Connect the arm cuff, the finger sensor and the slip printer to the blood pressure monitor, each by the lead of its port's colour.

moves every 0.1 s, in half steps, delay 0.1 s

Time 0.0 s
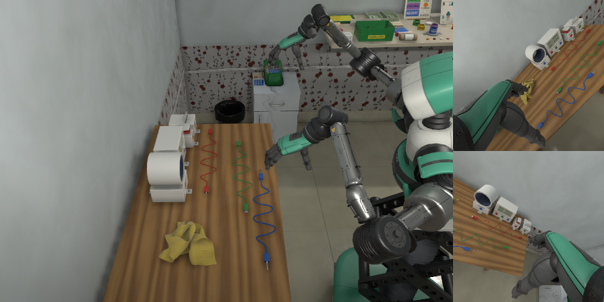C539 R553662584500600500403500524096t515488623i521606624m504606625r487607622l472604602e635671603 L542686469500600500597500476096t515512623i521394624m504394625r487393622l472396602e583674386

hold
Lm500502500
Li498500500m500519499r500511501l500502501
Li496500500m500544485r500542494l502524507
Li495500500m501555462r502563467l506554496
Lm502541456r503551448l507561468
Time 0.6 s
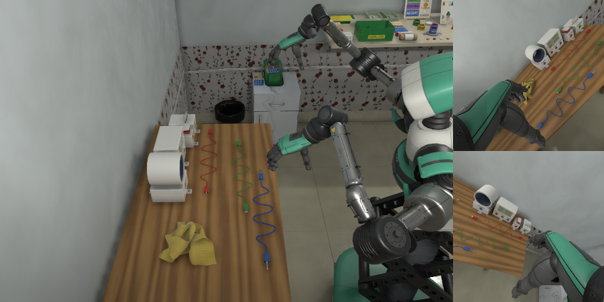C539 R553662584500600500403500524096t515488623i521606624m504606625r487607622l472604602e635671603 L542686469500600500597500476080t515512623i517394624m504439609r488437613l474423609e583674386

Li498500500m502517469r502523457l505539455
Ll501510465
Lm500501494l500499484
Lm500500496r500500498
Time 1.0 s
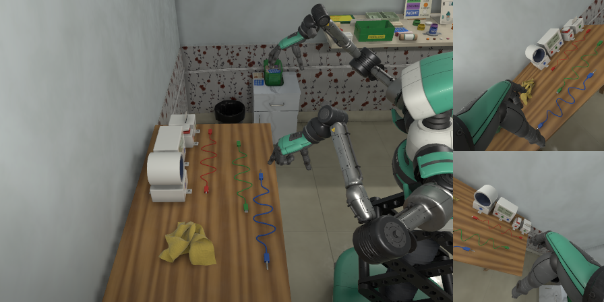C539 R553662584500600500403500524096t515488623i521606624m504606625r487607622l472604602e635671603 L542686469500600500597500476072t515512623i515395624m506456578r490460571l478461564e583674386

Rm500498500 Lm500500497r500499496l501500497
Ri498500500m500481499r500489501l500498501 Lr500500498
Ri496500500m500456485r500458494l502476507 Lr500500498
Ri495500500m502445462r502437467l506446496 Lr500500498
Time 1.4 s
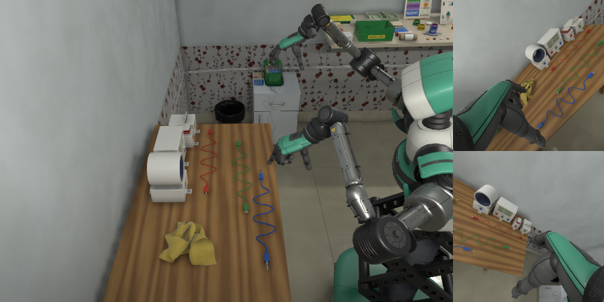C539 R553662584500600500403500524092t515488623i519605624m504584623r487590622l472598605e635671603 L542686469500600500597500476072t515512623i515394624m506456575r490460568l479461560e583674386

Rm502459456r503449447l507439468
Ri498500500m502483469r502477457l505462455
Rm501496487l501489465
Rm500499494l500500486
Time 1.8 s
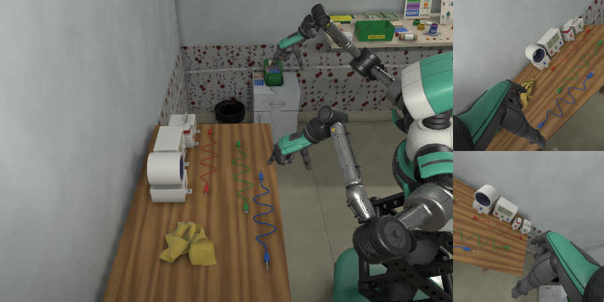C539 R553662584500600500403500524072t515488623i516605624m506544579r490539571l479538566e635671603 L542686469500600500597500476072t515512623i515394624m506456575r490460566l479461560e583674386

Rm500500496r500500498l501500497
Rm500500497r500500498l501500498
R496504495497498501500r500500498
R489508487495496501500r500500498l500500498
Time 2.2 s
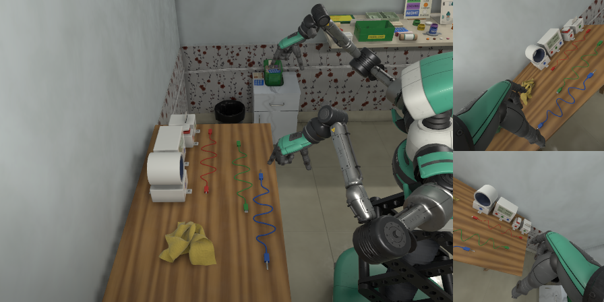C539 R552662583500600499403500524072t515488623i515605624m506544575r490539569l479538562e635671603 L542686469500600500597500476072t515512623i515394624m506456575r490460566l479461560e583674386

R478516478491494504500r500500498
R471522467488492505500l500500499
R464530458484490507500r500501499l500501499e494514499
R459534448479488508500r500501499e494516499
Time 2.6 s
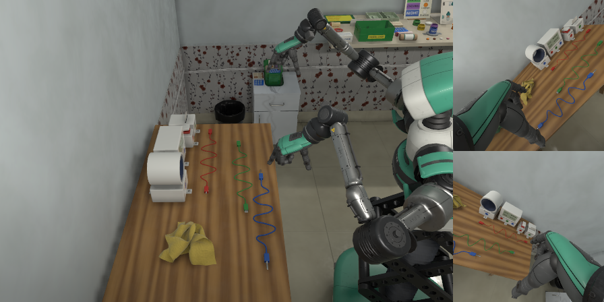C539 R547667577497600491402499518072t515488623i515605624m506544575r490539567l479539560e633674603 L542686469500600500597500476072t515512623i515394624m506456575r490460566l479461560e583674386

R455538438473486510500e494522499
R453544426469484509500e484528495
R453548419464486509500e489532496
R454550410457486509500e487538495
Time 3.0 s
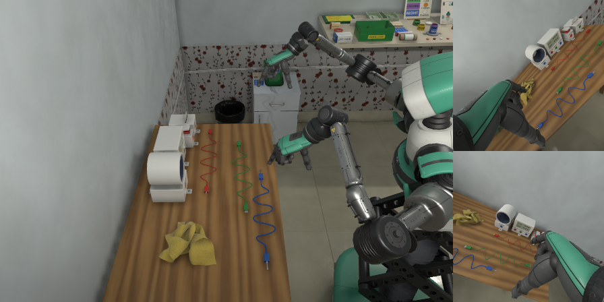C539 R537676562493595471401495509072t515488623i515606624m506544575r490540566l479539560e630679602 L542687469500600500597500476072t515512623i515394624m506456575r490460566l479461560e583675387

R455544403448488509500e488540493
R460546399442490507500e488546493 L503500499
R462542399436494506500e491548492
R466540401431496503500e492554490
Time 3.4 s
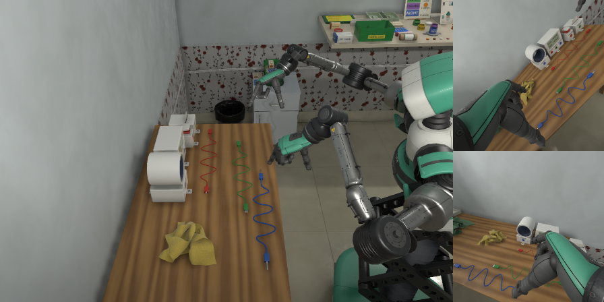C539 R528684541492577437400493504072t515488623i515606624m506544575r490540566l479539560e628687600 L542686469500600500597500476072t515512623i515394624m506456575r490460566l479461560e583675386

R469534407426502500500e493556489
R469530419422508498500e497560486
R471528432417512495500e499560486
R470528449411518489500e503564483
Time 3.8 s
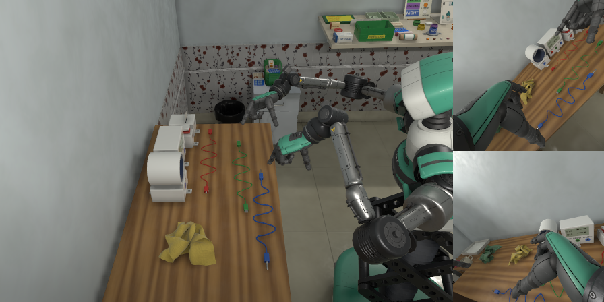C539 R522688523489535407401497510072t515488623i515606624m506544575r490540566l479539560e627698597 L542686469500600500597500476072t515512623i515394624m506456575r490460566l479461560e583674386

R468526467406524482500e504566481
R466510482397528474500e504562477
R467486497380530464500
R470460512364526454500
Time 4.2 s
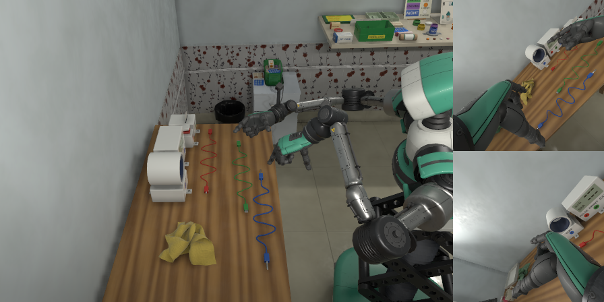C539 R514688519472469409406527520072t515488623i515606624m506544575r490540566l479539560e627710593 L542686469500600500597500476072t515512623i515394624m506456575r490460566l479461560e583674386

R474452524356516449500e489534472
R478454533355508451500e484526472
R482472534357504455500e482520471
R485492533360502454500e482516471
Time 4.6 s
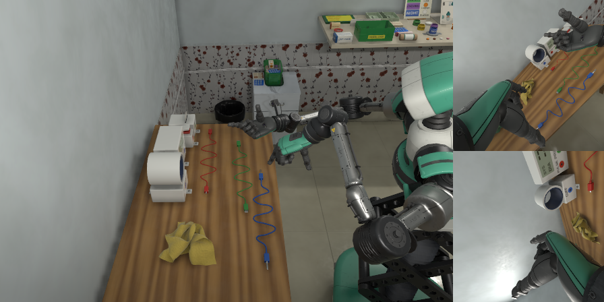C539 R509678526449422464420558486072t515488623i515606624m506544575r490540566l479539560e625715589 L542686469500600500597500476072t515512623i515394624m506456575r490460566l479461560e583674386

R491516527362502455500e482518471
R496536519365502457500e482518471
R502554508371504458500e484516472
R510564499376508459500e486514473
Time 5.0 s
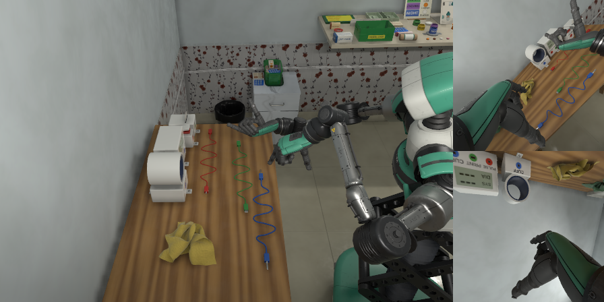C539 R507685534425449542437536431072t515488623i515606624m506544575r490540566l479539560e621719582 L542686469500600500597500476072t515512623i515394624m506456575r490460566l479461560e583675386

R519572488382512460500e486512473
R523578481391516461500e486510473
R527578479400522461500e484508472
R529580482410530460500e482504471 L500500500
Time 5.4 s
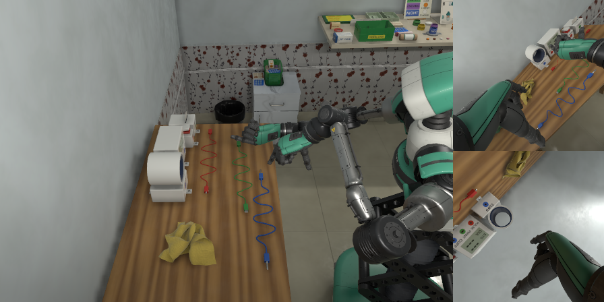C539 R511703532426514565434495425072t515488623i515606624m506544575r490540566l479539560e618721577 L542686469500600500597500476072t515512623i515394624m506456575r490460566l479461560e583674386

R529580490422540463500e480498472
R527574502437546465500e478492475
R526566511454548468500e477488477
R525554517466548471500e476486479
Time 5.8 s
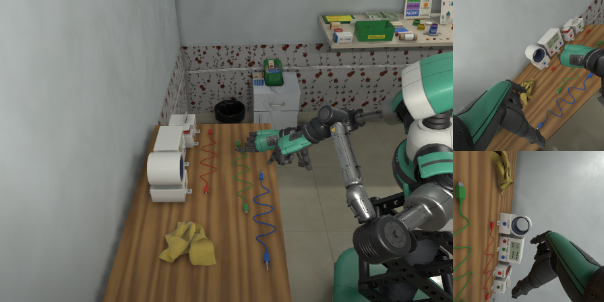C539 R517720532454560566413485453072t515488623i515606624m506544575r490540566l479539560e614720572 L542686469500600500597500476072t515512623i515394624m506456575r490460566l479461560e583675386

R525544520477548477500e477482480
R525536520482544480500e481484482
R522524518487538483500e482484483
R521520515492534486500e485488486
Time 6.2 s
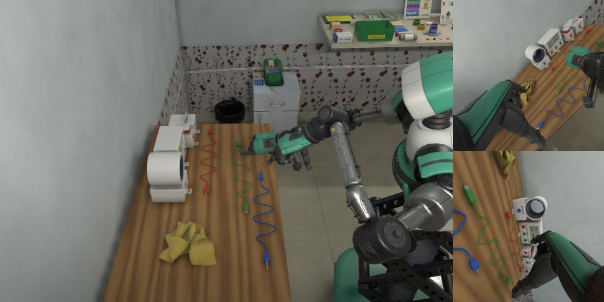C539 R524729535484574565402494484072t515488623i515606624m506544575r490540566l479539560e610717568 L542686469500600500597500476072t515512623i515394624m506456575r490460566l479461560e583674386

R518514513494528490500e487488487
R515510509495522492500e491492492
R510504506499516495500e492492493
R507502504499510497500
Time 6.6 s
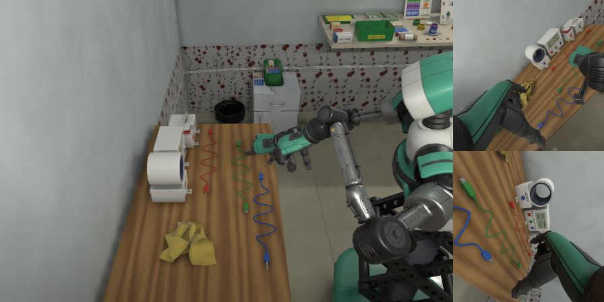C539 R527731537500576564400500500072t515488623i515606624m506544575r490540566l479539560e608715567 L542686469500600500597500476072t515512623i515394624m506456575r490460566l479461560e583675386

hold
R502500501
hold
hold
hold
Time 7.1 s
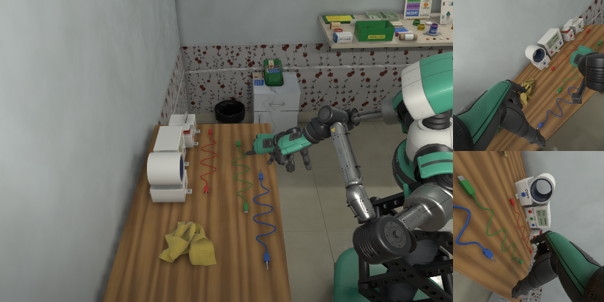C539 R528731538501577564400500502072t515488623i515606624m506544575r490540566l479539560e608715566 L542686469500600500597500476072t515512623i515394624m506456575r490460566l479461560e583674386

R500510500t500505501i500496501 L491536488490496501500t500495501i500504501
R500522500t500510501i500490501 L485574475477494503500t500490502i500510502
R500530500t500511501i500488501 L480596467470492503500t500488501i500512501
R500530500t500513500i500487500 L480596467472492504500t500487500i500513500
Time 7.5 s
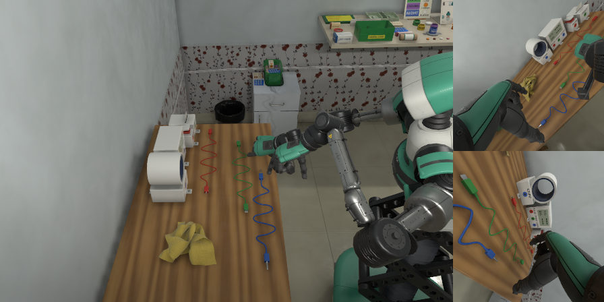C539 R528735537501577564400500502058t515497624i516595625m506544575r490540566l479539560e609717566 L539698464498599488598499479058t515503625i515404626m506456575r490460566l479461560e583678386

R502530501t500512500i500487500 L479594469472490504500t500490500i500511500
R502530501t500512500i500487500 L479594469472490504500t500489500i500512500e496520502
R502528501t500514500i500487500 L479594469472490504500t500487500i500512500
R500528500t500512500i500488500 L478596466472492504500t500489500i500512500
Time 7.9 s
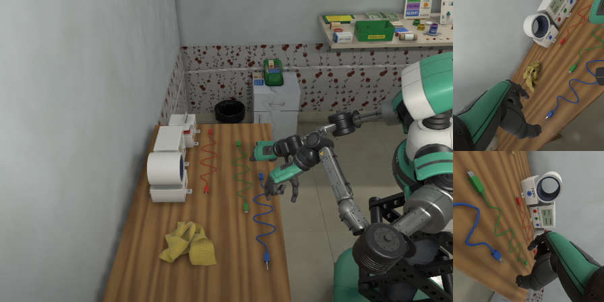C539 R528741538501577564400500502035t515512624i516579625m506544575r490540566l479539560e610719566 L535717457497595469599498486036t515489625i516420625m506456575r490460566l479461560e582682386

R500528500t500510500i500490500 L478596466470492503500t500490500i500511500
R502530501t500508500i500496500 L480596467470492503500t500491500i500505500
R502530501t500502500i500497500 L479596469472490504500t500496500e488526521
R502528501t500503500i499498500 L479594469472490504500t501489498i501514497m500500498r500500499l500500499
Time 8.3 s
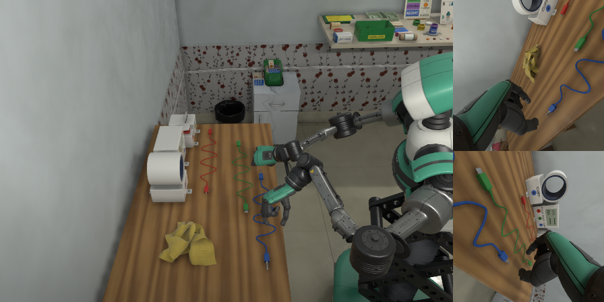C539 R528747538501577564400500502020t515523624i516571625m506544575r490540566l479539560e612722566 L530736450498587451600498493020t515478625i516429625m506456575r490460566l479461560e580689390

R500528500t500504499i500495499m500500499r500500499l500500499 L477594468472492504500t500499500i500502500m500500499r500499500l500500499
R500528500t501517496i502483496m500500497r500500497l500500498 L481592470475492504500t500491498i500508498
R500518500t500503500i500497500m499500500r500500499l501500500 L486558480484496504500t499502500i499495501m500500501r500500501l500500501
Rt501511498i501491498m500500499r500500499l501500499 L496522491
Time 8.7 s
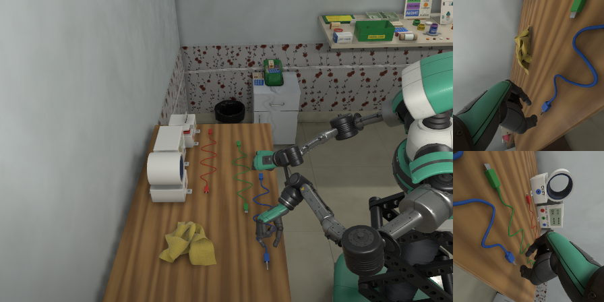C539 R528752538501577564400500502004t516533622i517559623m506544573r490540565l479539559e613723566 L526753444499577437600500499010t515471623i516436624m506456574r490459566l479461559e578695395

Rt499492502i498510502m500500502r500500502l500500501 L501500498
Rr500500501 L503498499500500500500t500502501
L500498500
hold
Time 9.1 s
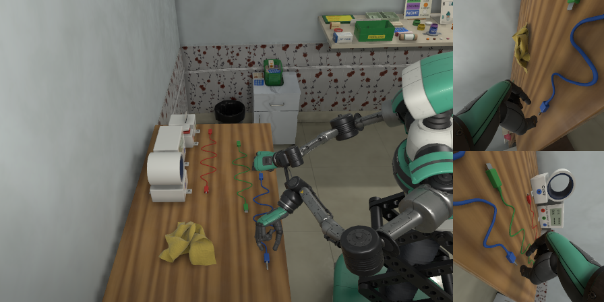C539 R528752538501577564400500502014t515527624i515567625m506544574r490540566l478539559e613723566 L526753443498577436600501498016t515475624i515432625m506456574r490460567l478461560e578695395

R499514502 L497512501
R497536501 L497534501
R497552498 L497550501e496514511
R497552498 L497550501
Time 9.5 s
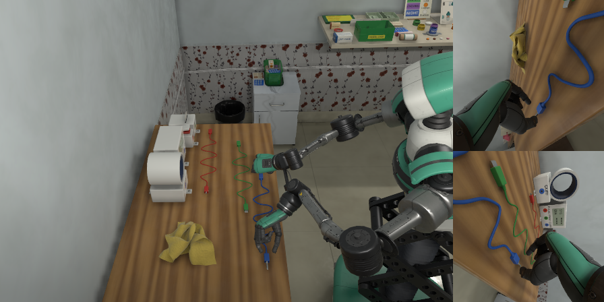C539 R527758538501577564400500502016t515525624i515569625m506544575r490540566l478539559e614725565 L526759443499577436600500498016t515475625i515432625m506456574r490460567l478461560e578697396

R498538499500498500500 L497534501
R500518500 L500516500
hold
hold
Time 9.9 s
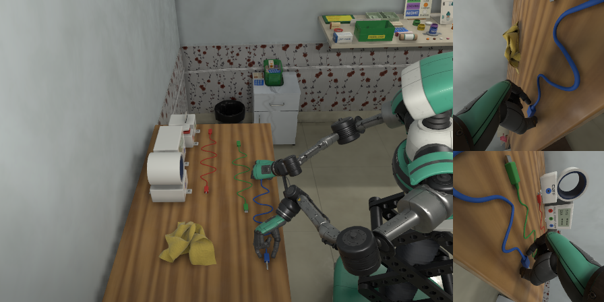C539 R527763538501576564400500501016t514525624i515569625m506544575r490540566l478539559e615727564 L525763443498577436600501498016t514475625i515431625m506456574r490460567l478461560e577698397

Rt501499500
Rt501503500i500497500 Lt501496500i500502500
Rt501506500i501492500 Lt501494500i501508500
Rt501505500i501489500 Li501510500
Rt501505500i501494500 Lt501494500i501506500
Rt501504500i501494500 Lt500495500i500506500
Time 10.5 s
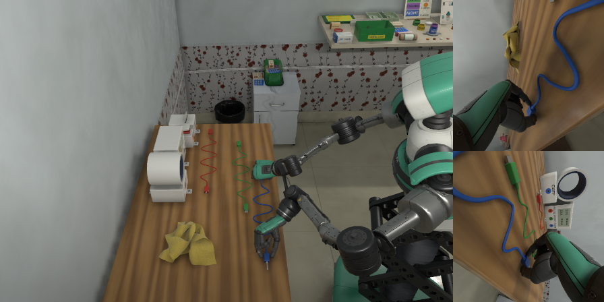C539 R527763538501577564400500501010t515529624i515564626m506544574r490540566l478539559e615727564 L525763444498577436600501498009t515470625i515436626m506456574r490460567l478461560e577698397

Rt500504500 Lt500497499i500505499r500500499
Rt500501500 Lt501490497i502513496m500500498r500500498l501500498
Rt501508497i502489496m500500498r500500499l501500499 L501502498t502484494i503519493m500500497r500500497l501500497
Rt502514495i503482493m500500497r500500497l501500497 Lt502482493i503520492m500500497r500500497
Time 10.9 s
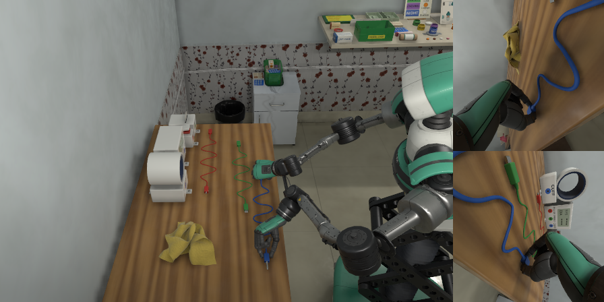C539 R527763538500576564400499501006t515532625i515562627m506544574r490540566l478539559e615727564 L525763444498577436600501498004t515467624i515440626m506456573r490460565l479461559e577698397

Rt502515495m500500497 Lt502481493i504520492m500500497r500500497l501500497
Rt502518494i503481493m500500497r500500497l501500497 Li504521492m500500497r500500497
Rt502519494m500500497r500500497l501500498 Lm500500497r500500497l501500498
Rt502519493i504481492m500500497l500500498 L502502501501500498500m500500497r500500497l500500498
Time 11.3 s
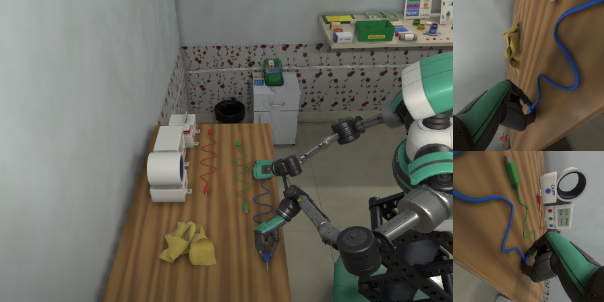C539 R527763538500576564400499501004t515533624i516559625m506544571r490540562l479539556e615727564 L525763443498577436600501498003t515466624i517440626m506456569r490460562l479461555e577698397

Rm500500497r500500497l500500498
Rm500500497l500500498 L500500500m500500497r500499497l500500498
Ri502480492m500500497r500501497l500501498 L495480501501508498500
R499502497 L489460503501518498500t503482494m500500497l500499498
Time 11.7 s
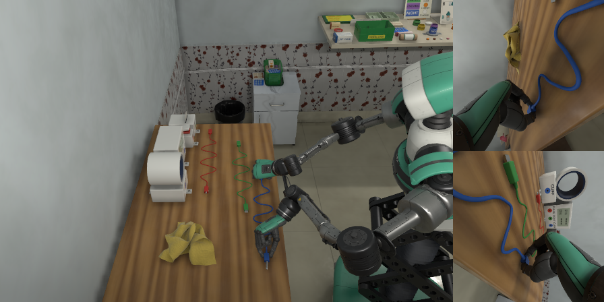C539 R527763538500576565400499502003t515534624i518560626m506544567r490540559l479540554e615726564 L525763443498577436600501498003t515466624i517440626m507456567r490460559l479461554e577698397

R496484500498492499500t503518494m500500497l500501498e497488512 L488450509500528500500t502487496i500514495m500500497r500499498
R490462501500484500500e496480523 L492456518500534500500t502492498i500509497m500499498l500499499
R491450504500478500500m500501498r500501499l500501499 L497468528500538500500r499499499l500499499
R495456504500476500500t502513496i501486495m500501498l500501499 L501480533500540500500r499498499
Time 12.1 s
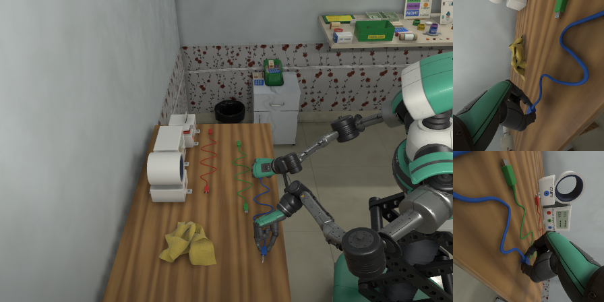C539 R526760538497576564400499496004t515533624i517559625m506544564r490540557l478541552e614724566 L523755445488577438598500481004t515467624i516440626m507456563r490459557l478460552e579694392

R499468506500472500500t502508498i500491497 L502486536500542500500i501509497l500499499
R502480504500468500500r499501499 L502488536502542501500e510486483
R505486503498466499500 L504488537502542501500
R506486506498466499500i501492498r500502499 L504488537500542500500t501490497i501510497
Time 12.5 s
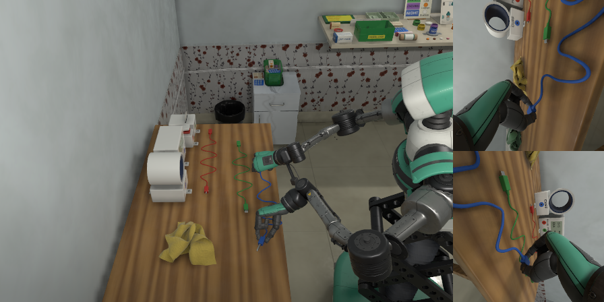C539 R525753538483576562403500474005t516532624i516559625m506545562r490542556l478542551e618722576 L522751454468577445587501451005t515467624i516440626m507455563r490457556l478458550e582691388

R505486508500466500500 L504486537500542500500t501491497i501509497
R506488506500466500500 L504488537502540501500t501490497i501510497
R508486507500466500500 L503488534502540501500t501488497i502512496
R507486509500466500500 L503488534500542500500t502486496i503514495
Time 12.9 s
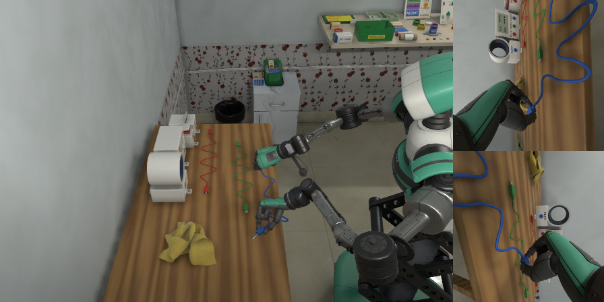C539 R525750539469576557412500452005t516533624i515560626m506545562r490543556l478542551e623720584 L522749462454577456570501428005t515467624i516440626m507455563r490457556l478458550e584690385

R507486509500468500500 L503488534500542500500t502484495i503516494
R507486509500468500500 L502488536502542501500t502482494i503518493e508486491
R507486509498466499500 L500488535502540501500t502480493i502520492
R506488510499466497500t501510497i502490496 L500486535500540500500i503520492
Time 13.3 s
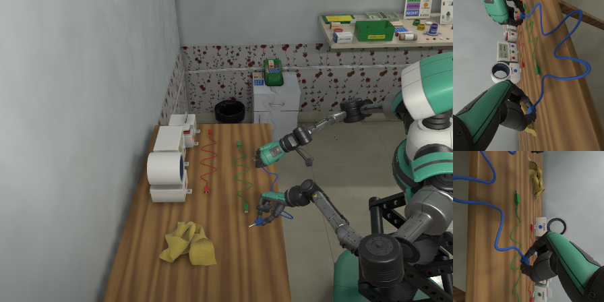C539 R526747541456576548425500433005t516533624i515560626m506545562r490543556l478542551e629716591 L522746469442576471546501411004t515467624i516440625m507455563r490457556l478458550e586687383

R504488509501466498500t500512497i502488496 L502488536500542500500
R504488509500466500500t501514496i503486495m500500501 L500488535502542501500
R506486510500466500500t501512496i502488496 L500488535503542499500
R507486509498466499500t501509497i501490497 L500488535501542498500
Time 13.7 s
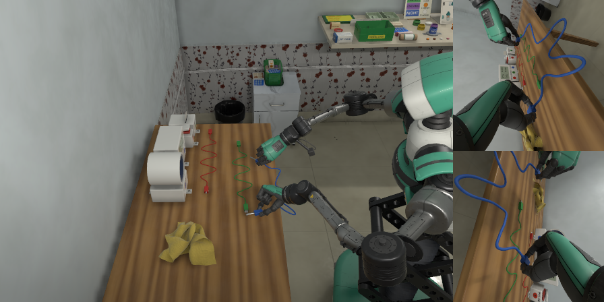C539 R527745542448576539441500419005t516533624i516560625m506545562r490543556l478542551e632713595 L522744476437576486522501403004t515467624i517440626m507455563r490457556l478458550e586686382

R505486508498466499500t501508497i501491497 L500486535500542500500
R504488509500466500500t501510497i501489497e510470518 L500488535500542500500e485464517
R505488512500466500500t500508498i501491498 L498488534500542500500
R504486509500468500500i501491497 L498486531500538500500t503484495i501517494
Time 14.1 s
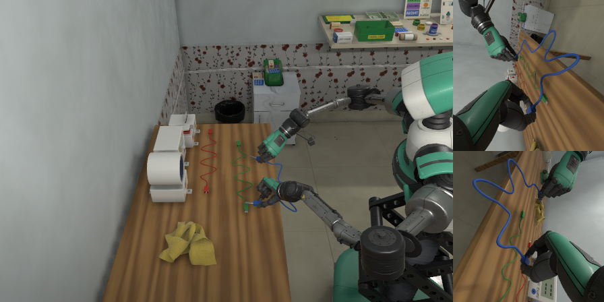C539 R527742543439576523465500406005t516533624i516560626m506545563r490543556l478542551e635706600 L522742485436576507490501401004t515467624i517440626m507455563r490457556l478458550e583679386

R503492507498480499500t501509498i502490497 L499492521500524500500t503486496i501515495
Lt502492498i500509497m500500499
Ri501491497 L502500501
R501498498
